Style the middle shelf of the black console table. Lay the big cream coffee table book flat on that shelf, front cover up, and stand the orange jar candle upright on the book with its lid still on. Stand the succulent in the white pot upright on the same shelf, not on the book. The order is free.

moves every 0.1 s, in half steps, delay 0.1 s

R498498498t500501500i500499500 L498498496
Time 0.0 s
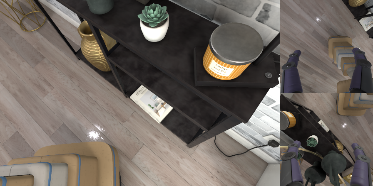C567 R476533314500600500400500492126t500426646i500574647e478463258 L294533323500600500600500508126t500575646i500426647e290468267

R511518489502504504500t500512500i500488500e521510492
R532552473503512512500e553524470
R541582469504516518500t500510499i500490499e575544464
R532594483506518521500t500507499i500490499
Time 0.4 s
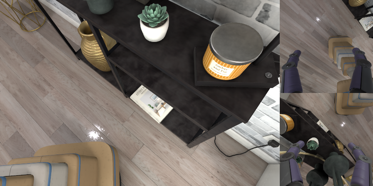C567 R481543310492600501400492499107t500438646i500561647e488468253 L294533322500600500600500508126t500575646i500426647e291468267

R516600497508520519500t500506500i500489500
R506604504509522517500t500506500i500488500
R499600506509522517500t500506500i500488500
R496602506509522517500t500507500i500495500
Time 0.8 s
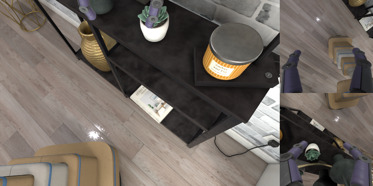C567 R484565311479598508403478513086t500446646i500548647e502484250 L294533323500600500600500508126t500575646i500426647e291468267

R496602506509524517500t500508500i500495500
R499604506509528517500t500508500
R506598504511530517500t500500501i500492500
R512596501511532515500t500511499i500475496
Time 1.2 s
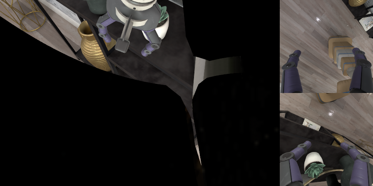C567 R483585313471594516410467528073t500454646i500544647e508497249 L294533323500600500600500508126t500575646i500426647e291468267

R516588497511532515500t500502500i500501500 L498500496
R523586492509534515500t500502500
R523582488511534513500
R523580484511534513500t500499500e508584451
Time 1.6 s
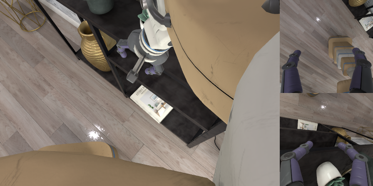C567 R487604313465589529423455545066t500457646i500540647e513514243 L294533323500600500600500508126t500575646i500426647e291468267

R522576482513534513500e500582448
R522572480513534513500e494578447
R518570479513532511500e487578445
R518570479513534509500
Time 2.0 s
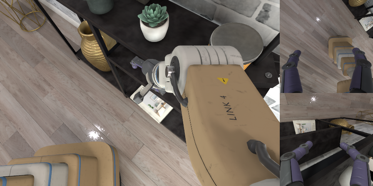C567 R492623310466582547443442559070t500456646i500543647e513536229 L294533323500600500600500508126t500575646i500426647e291468267

R518568481513534507500
R518570481513534507500
R517568485515534507500
R515564489514536505500
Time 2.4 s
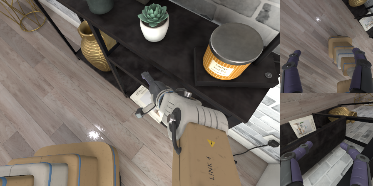C567 R496636307473575560460435564070t500456646i500543647e509548221 L294533323500600500600500508126t500575646i500426647e291468267

R513560489514536505500
R511556489512536505500
R513554491512536505500
R513550491512536503500
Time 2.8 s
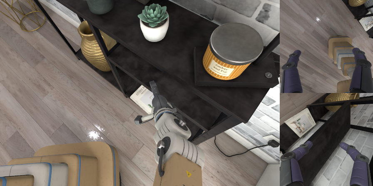C567 R499649306486569571481427566070t500456646i500543647e499562214 L294533323500600500600500508126t500575646i500426647e291468267

R511548489512536503500
R507550485512538503500
R505546484512536501500
R504544482512536499500
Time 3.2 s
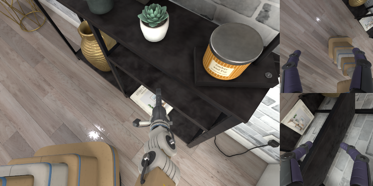C567 R502661303506561579502421561070t500456646i500543647e484577212 L294533323500600500600500508126t500575646i500426647e291468267

R502542478512538497500
R500538478510536495500
R498528482508528497500
hold
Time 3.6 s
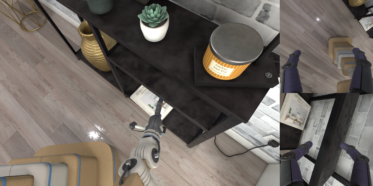C567 R503670299526555579515417553070t500456646i500543647e470585213 L294533323500600500600500508126t500575646i500426647e291468267

R500498498500504498500
hold
hold
hold
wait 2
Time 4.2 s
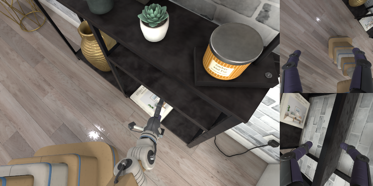C567 R503670299528555579515417553070t500456646i500543647e469585214 L294533323500600500600500508126t500575646i500426647e291468267

R498494498
hold
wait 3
R500500498 L498502496
R500506498e500512500 L498508496e502510500
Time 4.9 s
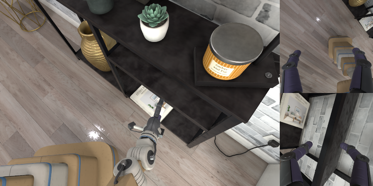C567 R503670299528555579515417553070t500456646i500543647e469585213 L294533323500600500600500508126t500575646i500426647e291468267

R498514500e498520498 L498516498e504518498
R498520500e498528498 L498522498e504524498
R500526498e498530500 L498528498e500528500
R500534498e498538500 L498536498e500534500
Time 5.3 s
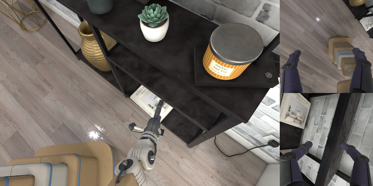C567 R503675299528555579515417553070t500456646i500543647e469590213 L294538323500600500600500508126t500575646i500426647e291472267

R498538498e498542502 L498540496e498540500
R498546498e496546506 L498546496e494544501
R498550498e495546512 L498550498e490544503
R498548498e497546510 L498552498e492544503
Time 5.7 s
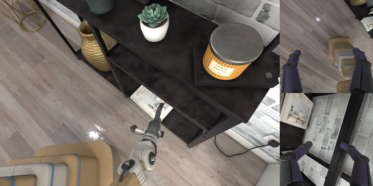C567 R503684299528555579515417553070t500456646i500543647e468597213 L294547323500600500600500508126t500575646i500426647e290478266

R500542500e497542506 L498544498e496542502
R500538498e498542502 L498540496e498542502
R500538498e500542500 L498538496e500540502
R500538498e500542500 L498540496e500542502
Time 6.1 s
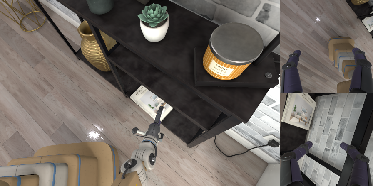C567 R503694299528555579515417553070t500456646i500543647e468609215 L294558323500600500600500508126t500575646i500426647e288489266

R500540500e500544502 L498544498e500544504
R498540500e498544502 L498542498e500542504
R498542498e498544502 L498542498e498544504
R498542498e498544504 L498544496e497544506
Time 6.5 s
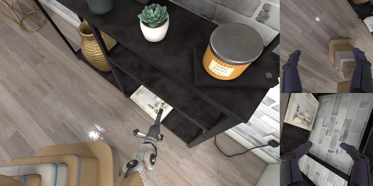C567 R503703299528555579515417553070t500456646i500543647e468616215 L294566323500600500600500508126t500575646i500426647e287496266

R500542498e500544502 L498544496e497544506
R500542500e500544502 L498542498e497544506
R500540500e500544500 L498542498e499544506
R500540498e498544502 L498544498e499544506
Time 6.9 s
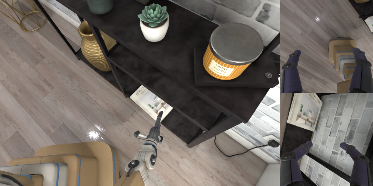C567 R503712299528555579515417553070t500456646i500543647e467625215 L294576323500600500600500508126t500575646i500426647e286505267

R500540498e498542500 L498542498e499542506
R498542498e498544504 L500544498e497546506
R498542498e500542502 L500542496e497544506
R500544498e498544504 L498544496e497544506
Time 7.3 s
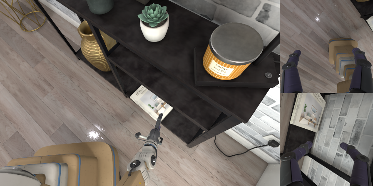C567 R503723298528555579515417553070t500456646i500543647e467637215 L294587323500600500600500508126t500575646i500426647e284516267

R500540500e498544502 L498542498e497544506
R500540498e498544502 L498544498498500500500e497546508
R498540498498500500500e500542502 L498540498e497544508
R498540498e500542502 L498540498e496542506
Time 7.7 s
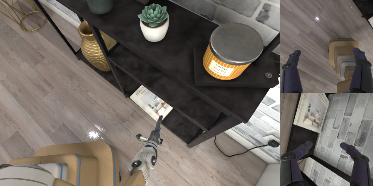C567 R503732298528556578515417554070t500456646i500543647e467646215 L294596323500600499600500508126t500575646i500426647e283526268

R500538500e500540504 L500540498e494542505
R500538500e500542504 L500540498e494544505
R500538500e498542504 L500540498e494542505
R500536498e498540502 L498538498e496540506
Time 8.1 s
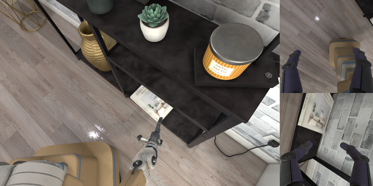C567 R503741298528556578515417554070t500456646i500543647e466655216 L294605323500600499600500508126t500575646i500426647e281534269

R500536498e500540502 L498538498e494540505
R498538500e500540504 L500538498e494542505
R498538500e500540504 L500538498e494542505
R500536500e500540502 L498536498e494542505
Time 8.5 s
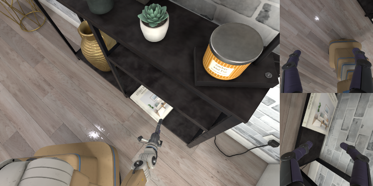C567 R503750298528556578515417554070t500456646i500543647e466663216 L294613323500600499600500508126t500575646i500426647e279542269

R500536500e498542502 L498538496e493544507
R500540500e498542504 L498542498e491546507
R500540500e499542506 L500540498e491544507
R500538500e500542504 L500540498e491544507
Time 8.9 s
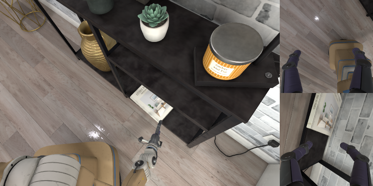C567 R503757298528556578515417554070t500456646i500543647e466669217 L294621323500600499600500508126t500575646i500426647e278549270

R500534500e498540502 L500534498e494542505
R500532500502500500500e498538502 L498534496e493542507
R500530500e500538500 L498532498500500500500e494542505
R500526502e501536494 L500526498e497540506
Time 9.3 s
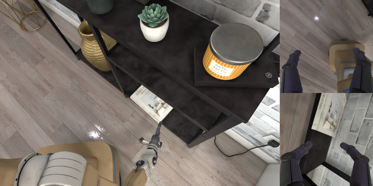C567 R503766299528555579515417553070t500456646i500543647e466680217 L294630323500600499600500508126t500575646i500426647e275560271

R500520502e500528496 L500518498e497530506
R500512502e498518500 L500510498502500500500e498520504
Re498508504 L498504498
L498502496
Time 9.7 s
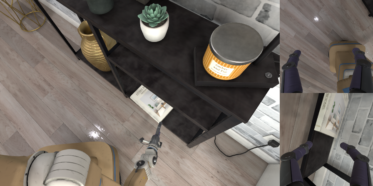C567 R503769299528555579515417553070t500456646i500543647e466683216 L294633323500600500600500508126t500575646i500426647e275564271

hold
hold
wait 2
R498504498 L500504500
R498518496e496520504 L500520500498500500500e501522510
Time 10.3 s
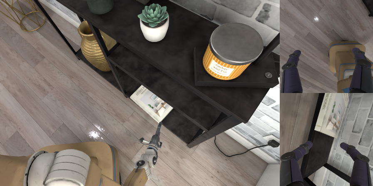C567 R503769299528555579515417553070t500456646i500543647e465684216 L294633322500600500600500508126t500575646i500426647e274564271

R501534494e494536503 L500540500e497540512
R501548494e494546505 L498552500e491550511
R500546500e495546510 L500554502498500500500e491552515
R500540502e495544508 L500556504496500500500e496552522
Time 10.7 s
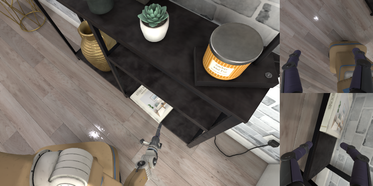C567 R503776298528556578515417553070t500456646i500543647e464690217 L294641323500600499600500508126t500575646i500426647e273571273

R499524506e496536498 L500542504496500500500e503544516
R500508504e498520496 L498520500
R500498502
R500496500502500500500
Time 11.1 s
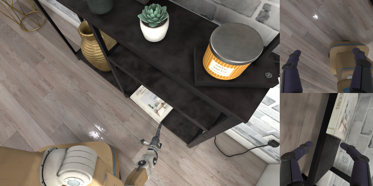C567 R503782299528555579515417553070t500456646i500543647e463697217 L294649324500600497600500508126t500575646i500426647e273579275

L500502500
hold
R500506502498504500500t500501500i500499500
R507532513496516506500t500508499i500488499
